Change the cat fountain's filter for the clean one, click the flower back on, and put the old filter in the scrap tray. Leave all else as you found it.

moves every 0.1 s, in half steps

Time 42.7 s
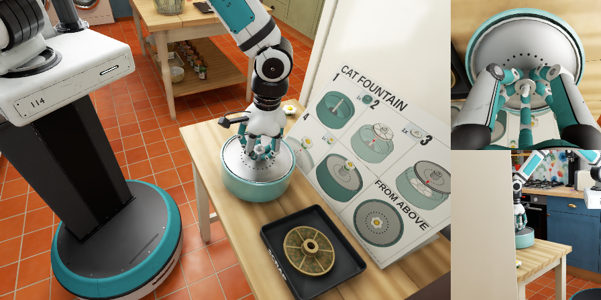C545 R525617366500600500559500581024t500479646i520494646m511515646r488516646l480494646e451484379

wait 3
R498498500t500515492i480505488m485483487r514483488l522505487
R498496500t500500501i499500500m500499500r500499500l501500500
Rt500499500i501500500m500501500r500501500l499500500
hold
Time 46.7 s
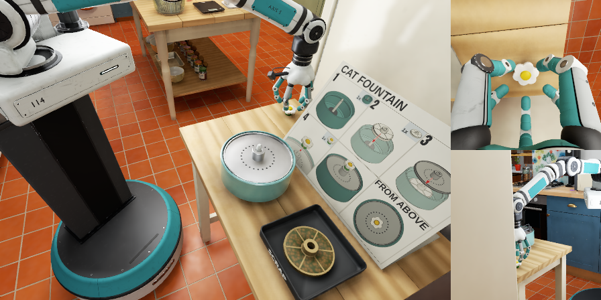C545 R562628439500600500559500581063t500460646i538488646m523532646r477532646l463488646e470528413

R496540500t500504500r502497500
R496530500t500504500i495501500m497496500r502497500l504501500
R496516498t500504500i495502500m497496500r502497500l504501500
R496506498t500504500m497496500r502497500l504502500
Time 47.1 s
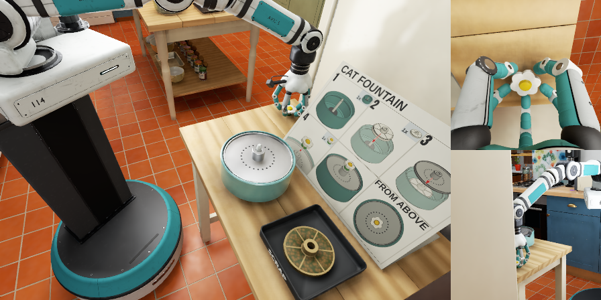C545 R562635439500600500559500581051t500467646i531490647m519526647r480528646l468489646e471533414

Rt500504500i495502500m497496500r502497500l504502500
Rt500504500i495502500m497496500r502497500l504502500
Rt500499500i499500500m501500500r502497500l499500500
R498494500m500500499r503497500
R498488500t500507497i489504495m493490495r506493496l511503495
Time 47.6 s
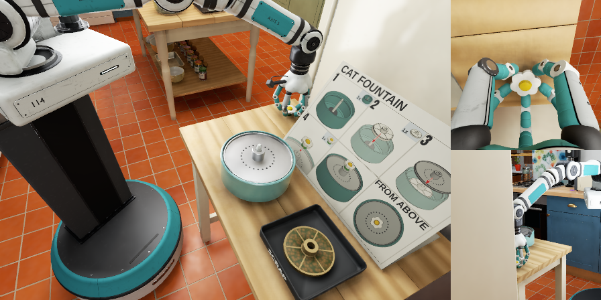C545 R562635439500600500559500581047t500468647i529491647m518525647r481525647l468490647e471533414

R496476500t500520492i474509486m483477486r515480488l526508487
R496466498t500528485i462513475m477468476r522471477l537512477
R491458491t500529484i462513473m477467474r522470475l538512475
R486448479t500528484
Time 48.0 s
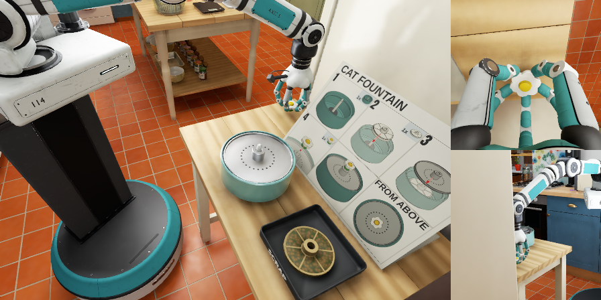C545 R562629438500600500559500581042t500471646i527491646m516523646r483523645l471492645e470528413

R477444460r522470476l538510476
R465444436
R454450421
R452454415
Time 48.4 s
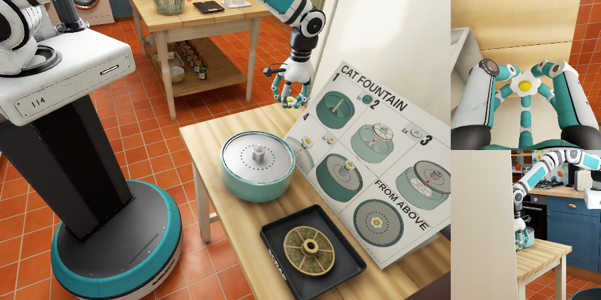C545 R556618426500600500559499581041t500471646i527491646m516523646r483523645l471492645e466509407

R452462413
R451466411
R451470411
R451470409
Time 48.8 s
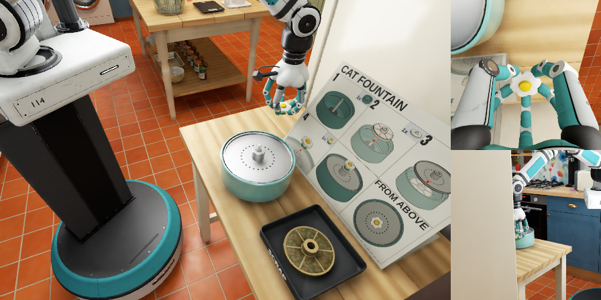C545 R546611407500600501559499581041t500471646i527491646m516523646r483523645l471492645e459494398

R451472409
R451472409
R449474411
R449476409
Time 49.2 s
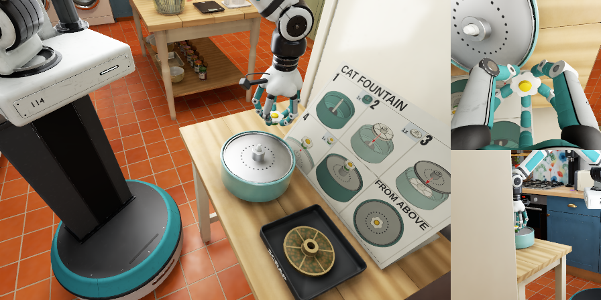C545 R536606388500600501559499581041t500471646i527491646m516523646r483523645l471492645e452484389

R451478411
R454480413i463514473m479467474r521470477l538509476
R461488429
R470496448
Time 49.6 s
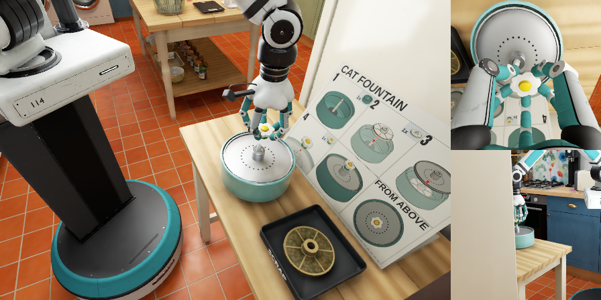C545 R527603370500600501559499581041t500471646i527491646m516523646r483523645l471492645e445478382

R480500469
hold
hold
R498498500
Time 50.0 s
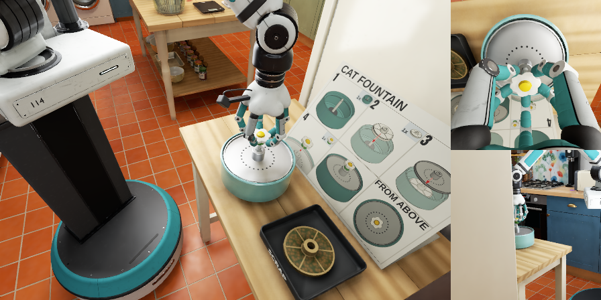C545 R524603366500600500559500581041t500471646i527491646m516523646r483523645l471491645e444478380

R498502498
R498506498
R498510498
R498512500
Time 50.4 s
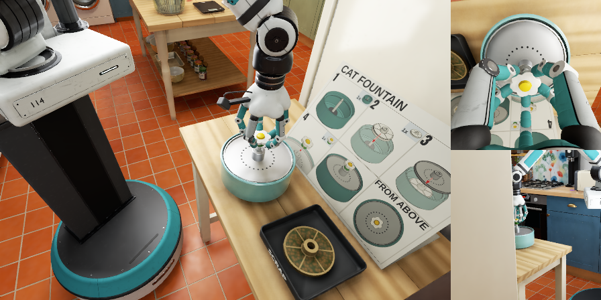C545 R525604366500600500559500581041t500471646i527491646m516523646r483523645l471491645e445479380

R498514500
R498516500
R498518500i463515473l538509476
R496518500
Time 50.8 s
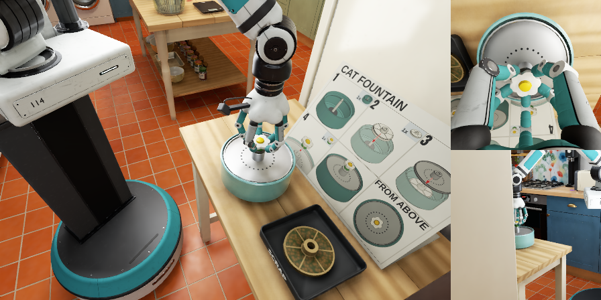C545 R525608366500600500559500581041t500471646i527491646m516523646r483523645l471491645e447480380

R496518500
R496522500
R498522500i463512474m478468475l537511476
hold
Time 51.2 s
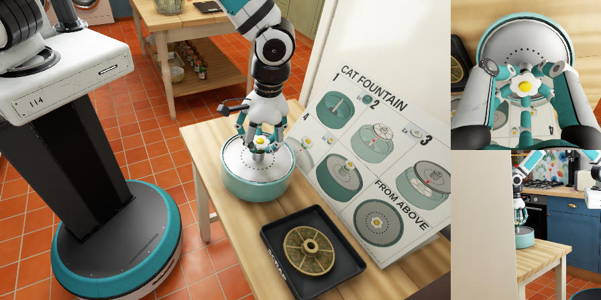C545 R525609366500600500559500581041t500471645i527491646m516523645r483523645l471491645e448481380

hold
R498504498
R498490498
R498490500
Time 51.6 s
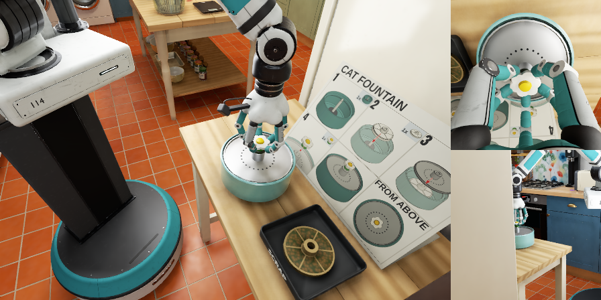C545 R525608366499600500559500581041t500471646i526491646m516523646r483523645l471492645e447481380

R498490500
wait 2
R498492500t500515493i479507489m488482489r512484490l521506490
R498494500t500501500i499500500m500499500r500499500l501500500
R498496500t500499500i501500500m500501500r500501500l499500500
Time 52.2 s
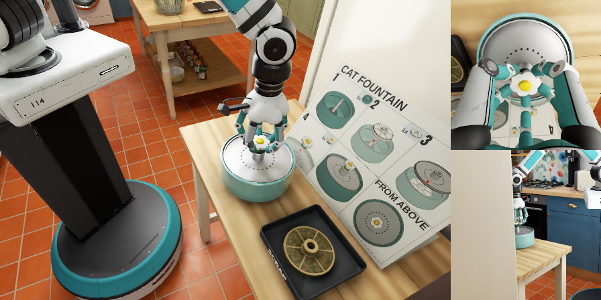C545 R525608366500600500559500581044t500469646i528490647m517524646r482524646l469491646e447480380

hold
Rt500500499m500500499r500500499
Rt500500499i500500499m500500499l500500499
Rt500496500i504499500m503504500r497503500l496499500
Rt500491500i511497499m507509500r494508500l491497500
Rt500487501i514496500m508510501r492511501l489496501
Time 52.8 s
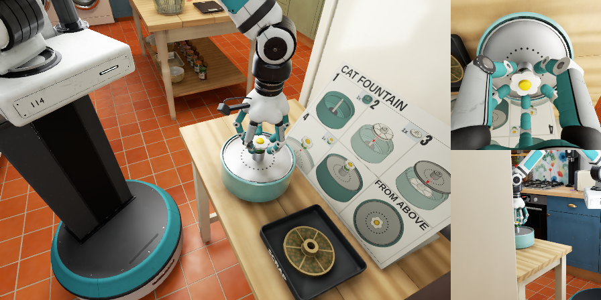C545 R525608366500600500559500581059t500461646i535488646m521531646r478530646l463489646e447480380

R496498498t500488500i513496500m508510500r493511501l488495500
R496494498t500489500i511497500m508509500r493510500l489495500
R496488498t500489500i511497500m508509500r493510500l489496500
R498478500t500490500i511497500m507509500r493509500l490497500
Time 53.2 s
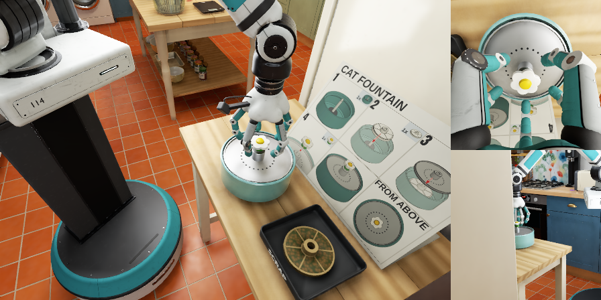C545 R524606366500600500559500581089t500447646i549484646m531542646r469542646l450484646e446480380

R498466500
R494452498
R484438495
R463434489
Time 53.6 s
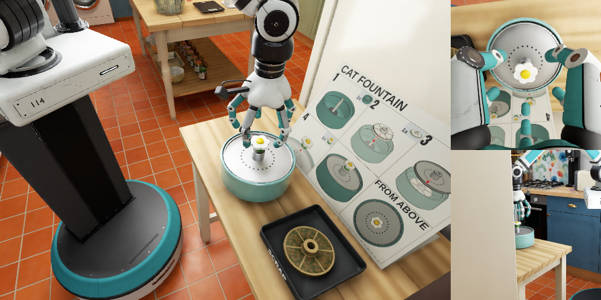C545 R523596366500600500559500581099t500442646i555482646m534546646r466546646l445482646e441475380

R434440481
R424452475
R434468479
R457482487
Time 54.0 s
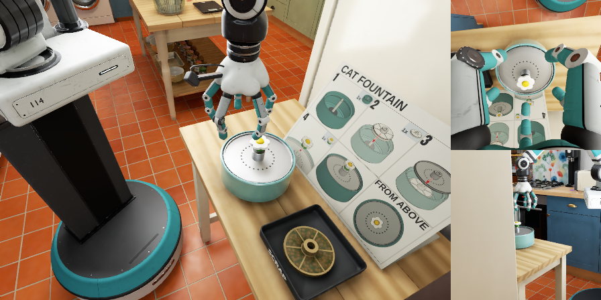C545 R509587361501600500559499581099t500442646i555482646m534546646r466547646l445482646e428466380

R479492493
hold
hold
R498498500
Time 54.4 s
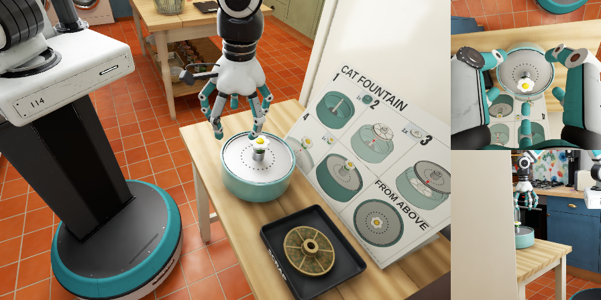C545 R508587361500600500559500581099t500442646i555482646m534546646r466547646l445482646e426465380

hold
hold
hold
hold
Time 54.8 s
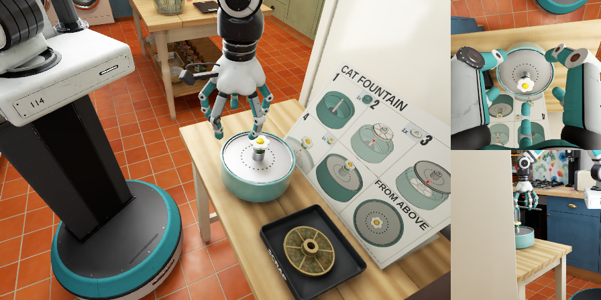C545 R508587361500600500559500581099t500442646i555482646m534546646r466547646l445482646e426465380

hold
hold
hold
hold
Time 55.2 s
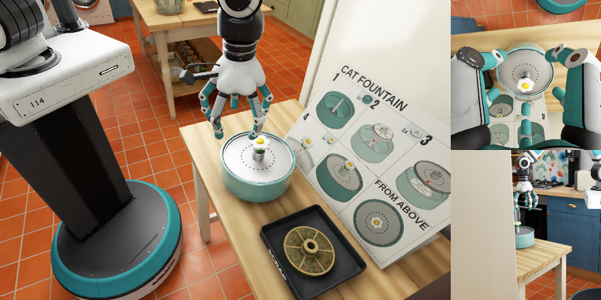C545 R508587361500600500559500581099t500442646i555482646m534546646r466547646l445482646e426465380

done
